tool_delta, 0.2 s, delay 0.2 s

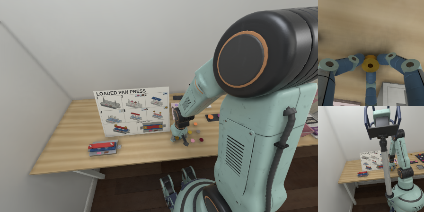R 112 640 282, 0 100 0, -97 0 25, 24, tips 0 -21 146, 17 10 146, -17 10 146. Base. Camera 659, 0 77 64, 100 0 0

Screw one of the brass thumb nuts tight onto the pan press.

R511534444493490477486t500509496i491494496m510494495 B500500500
